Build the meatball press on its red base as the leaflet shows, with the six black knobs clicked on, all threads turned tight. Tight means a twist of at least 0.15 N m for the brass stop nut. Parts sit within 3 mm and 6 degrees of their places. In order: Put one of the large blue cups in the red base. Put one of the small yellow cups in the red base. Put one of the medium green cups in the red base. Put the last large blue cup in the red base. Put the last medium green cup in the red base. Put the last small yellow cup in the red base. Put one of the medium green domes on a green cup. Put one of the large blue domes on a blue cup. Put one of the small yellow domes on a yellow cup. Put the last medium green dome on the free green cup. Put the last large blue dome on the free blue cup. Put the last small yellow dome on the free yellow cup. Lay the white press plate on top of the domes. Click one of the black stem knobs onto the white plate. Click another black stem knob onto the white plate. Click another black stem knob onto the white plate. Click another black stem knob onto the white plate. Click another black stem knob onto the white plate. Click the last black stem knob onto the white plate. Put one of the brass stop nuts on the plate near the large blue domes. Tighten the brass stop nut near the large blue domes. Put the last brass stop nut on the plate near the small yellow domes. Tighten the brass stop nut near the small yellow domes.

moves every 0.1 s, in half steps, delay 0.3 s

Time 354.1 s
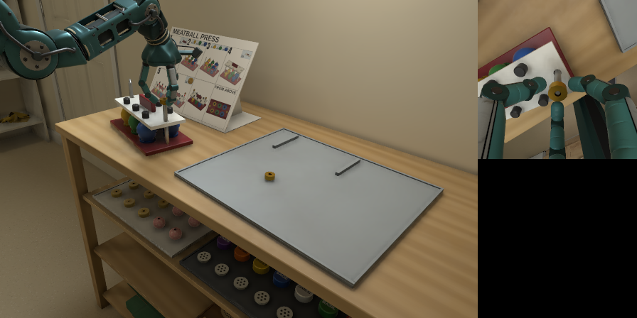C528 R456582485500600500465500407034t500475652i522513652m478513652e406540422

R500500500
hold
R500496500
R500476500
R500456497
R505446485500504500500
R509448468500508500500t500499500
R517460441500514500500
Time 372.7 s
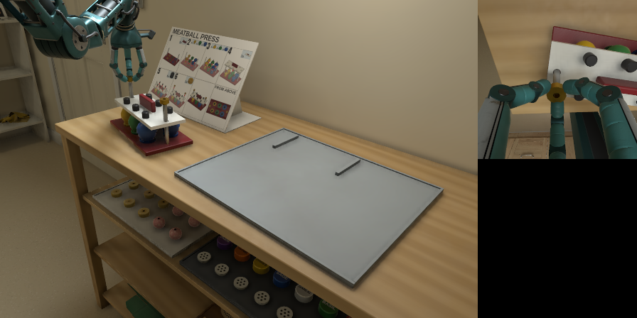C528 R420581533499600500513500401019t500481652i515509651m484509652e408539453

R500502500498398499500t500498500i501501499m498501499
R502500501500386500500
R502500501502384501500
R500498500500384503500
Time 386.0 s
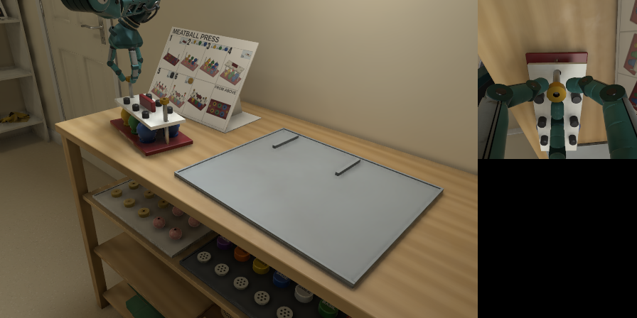C528 R420582533500600500599500517023t500480653i517510652m482510653e418515473

Rt500511495i488493493m513493493
R500500500
R500498500500504500500
R500498500500508500500i488493494
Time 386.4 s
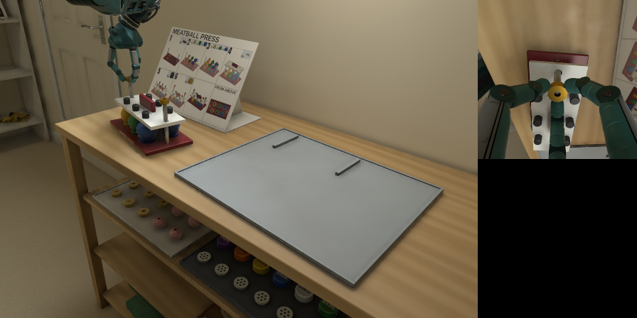C528 R420582533500600500598500519020t500481652i516509652m484509652e418513474

R502498501501532498500i488493493
R502500501501570498500t500510495
R502500501500598500500t500511495i487492493m513493494
R502498501500610500500t500513494i485491492m515492492
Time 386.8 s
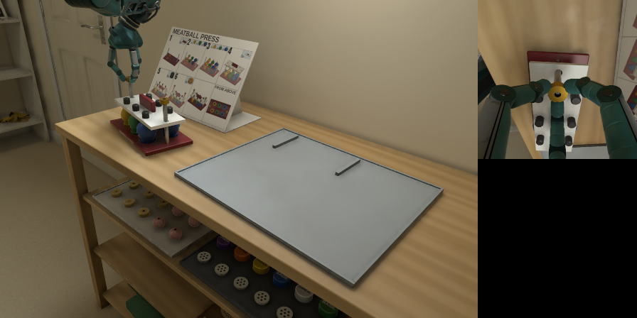C528 R420582533500600500600500509020t500482652i516509652m485509652e418517472

R503498500500612500500i484490491m516491491
R503500500501612498500
R503500500501612498500
R501498498501612498500t500513494
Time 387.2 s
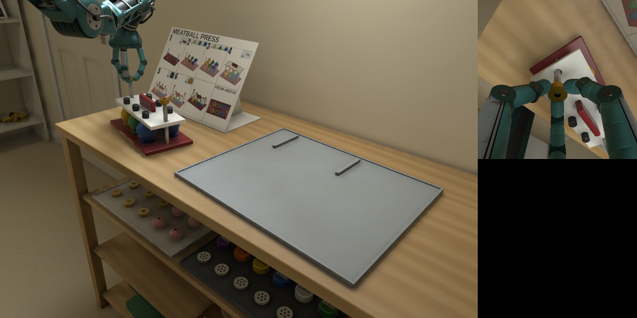C528 R420582533500600499579500439019t500482652i516509652m485509652e414532460

R503498500501594498500t500508497i491494496m509495496
R502498501501556498500t500501500i499499500m501500500
R503498500500502500500t500499500i501500500m499500500
R501500498500442500500t500498499i501501499m499501499
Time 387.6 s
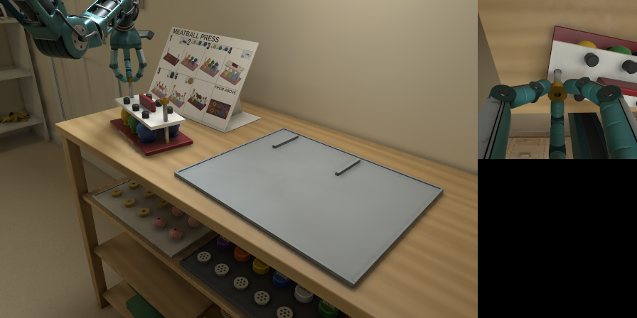C528 R420582533500600500514500401019t500482652i516509652m485509652e408539453

R501502498498402499500t500498499i501501499m499501499
R500502500500384500500t500498500i502501500m499501500
R500500500499382502500t500498500m499501500
R498500499500382503500
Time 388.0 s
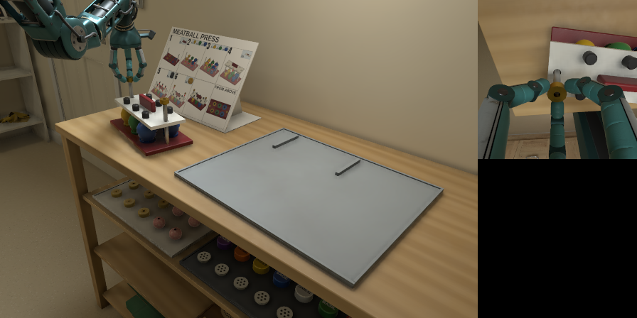C528 R420582533501600500542500409024t500479652i517510652m482510652e410538455

R498500499500386503500
R498498499499392502500
R499498502499406502500t500502501i498499501m502499501
R497498500499438502500t500504501i497498501m503498501
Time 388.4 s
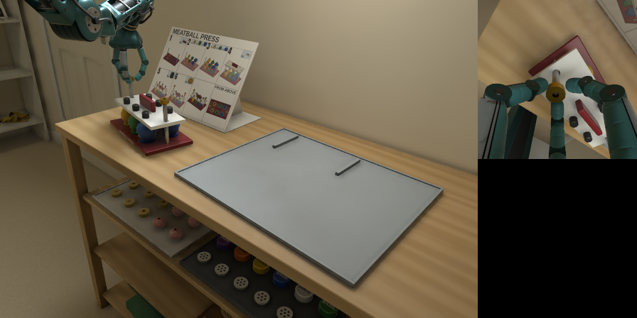C528 R420582533501600501596499471027t500477652i519511652m481511652e416527465

R498498499499472502500t500504500i496498500m504498500
R498498499500496500500t500506500i496498500m505497500
R500498500500518500500t500504498i494497497m506497497
R500500500500554500500t500509495i488493493m513493493
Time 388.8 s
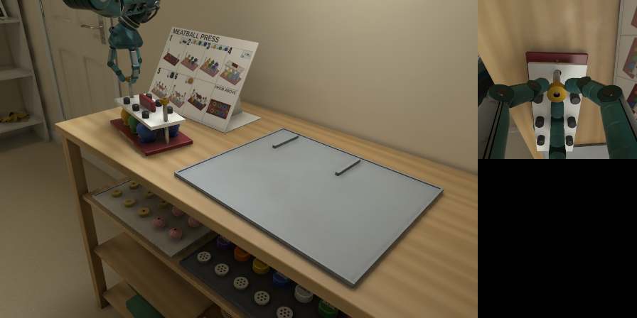C528 R420582533500600500598500518023t500480653i517510653m483510653e418514474

R502500501500588500500t500512493i483490490m516491490
R502500501500606500500m516491490
R500498500500612500500t500513494i483490490m517490490
R500498500501612498500
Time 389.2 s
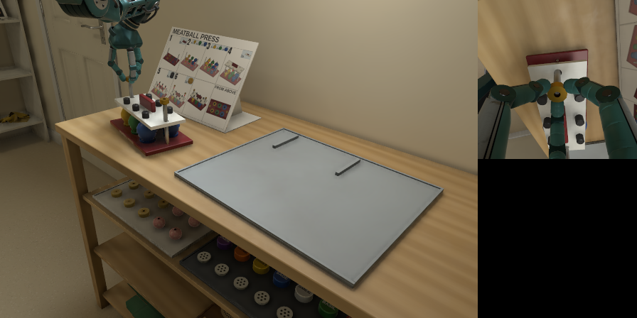C528 R420582533500600500599500483019t500481652i515509652m484509652e417524467

R502498501501612498500
R501498498501612498500
R501498498503606500500t500510496i487492493m513493493
R502498501503572500500t500503499i495497498m505497498
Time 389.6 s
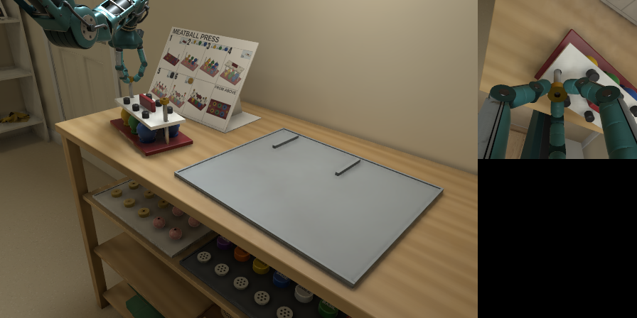C528 R420582533500600499555499417019t500482652i515509652m485509652e412536457

R502498501500526500500t500499500i501500500m499500500
R501500498498464499500
R501500498498414499500t500498499i501501499m499501499
R501502498499388502500t500498499i502501499m499501499
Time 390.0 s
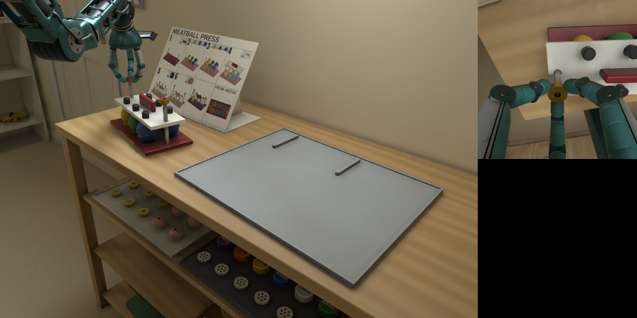C528 R420582533500600500507500400022t500481652i516509653m483510653e407540453

R500500500500382503500t500497500m498501500
R500500500500382503500t500498500i502501500
R500500500499384502500
R497498500499388502500i502501500m499501500
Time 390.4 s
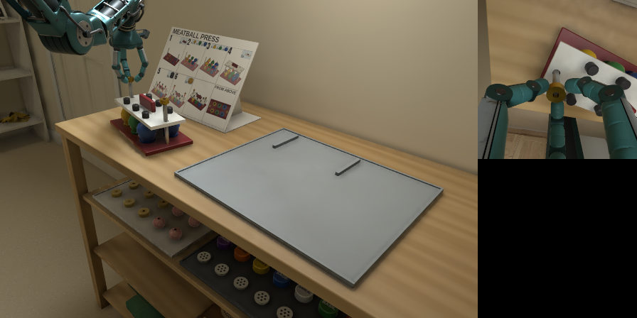C528 R420582533501600500570499429026t500478652i518510652m482511652e413534458

R497498500499396502500t500500501i500500501m501499500
R498498499500426503500t500503501i497498501m504497500
R498498499500460503500t500504500i496498500
Rt500505500i495497500m504497500
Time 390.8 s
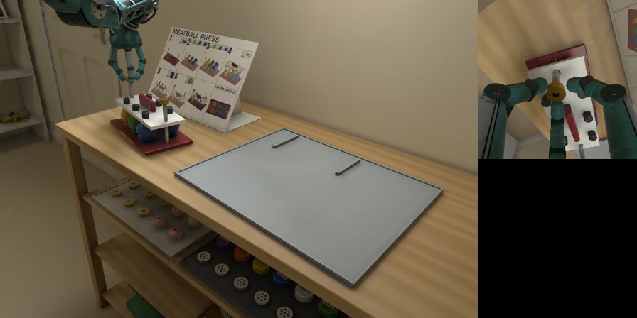C528 R420582533501600500600499501029t500477652i520511652m481511652e418519471

R500498500500496500500t500505500i496498500m500500499
Rt500502499i496498498m504498498
Rt500507496i490494494m511494494
Rt500509495i487492492m515492493
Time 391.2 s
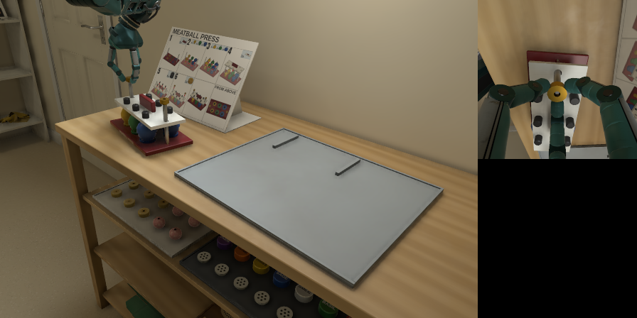C528 R420582533499600500598501519022t500481653i517510653m483510653e418513474

hold
R498498499500502500500m513493494
R498498499500508500500
R500500500500526500500
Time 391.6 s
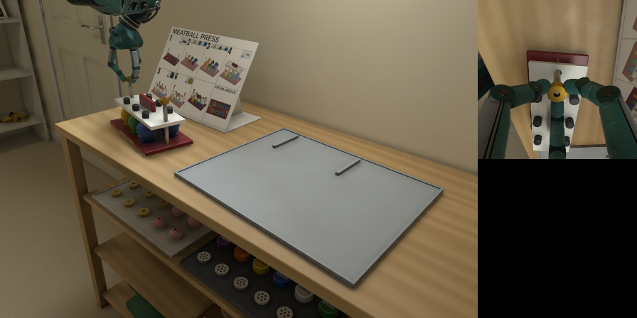C528 R420582533499600500598500519020t500481652i515509652m485509652e419513474

R500500500500562500500
R500500500501592498500t500509496
R500500500501608498500t500511495i486492492m515491492
R500500500500610500500t500512494i484491491m517490491
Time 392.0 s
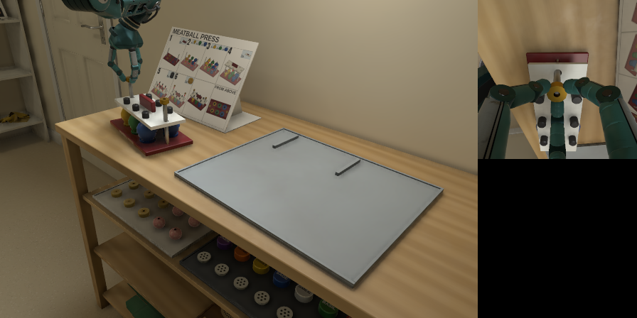C528 R420582533500600500600500498020t500481652i515509652m484509652e418520470

R500500500500612500500t500513493i483491490m517490490
R500500500500612500500t500513494
R500500500501612498500
R502498501501600498500t500508496i489494494m512493494
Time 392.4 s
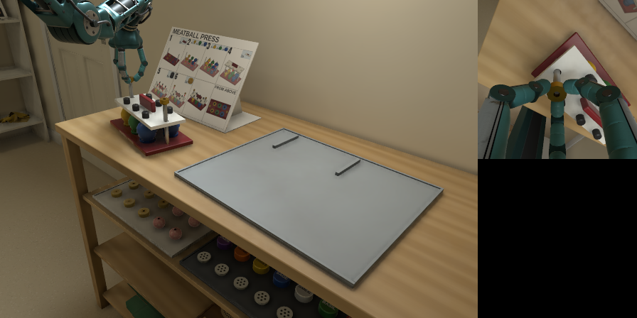C528 R420582533500600499568499427019t500481652i515509652m485509652e413534458

R502498501503564500500t500502499i497499499m503498499
R502498501501516498500t500499500i501500500m499500500
R502500501498454499500t500499500i501501500m499501500
R502502501497406500500t500498500i501501500
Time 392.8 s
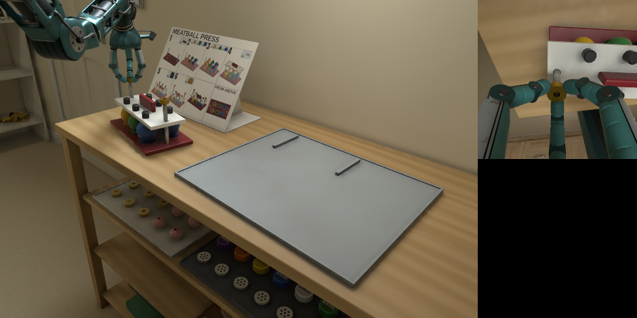C528 R420582533500600500508500400020t500481652i516509652m484509653e408540453

R500502500499386502500t500497500i502501500m499501500
R500500500500384503500
R500500500500382503500m499501499
R498498499500384503500t500501499
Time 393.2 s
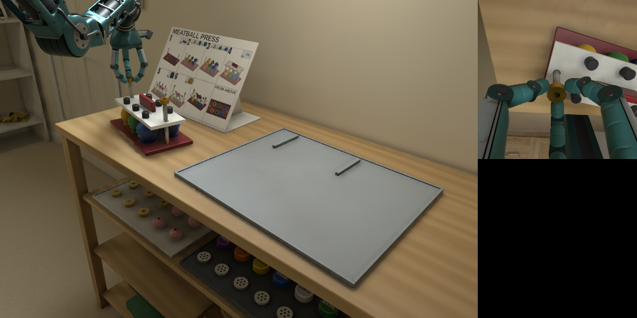C528 R420582533501600499556499417025t500478652i518510652m482510653e412536457

R498498499500388503500t500501500i501501500m498501500
R500498500499398502500t500501501i497499500m502499500
R498498499499432502500t500503501i496497500m504498500
R498498499499468502500t500504500
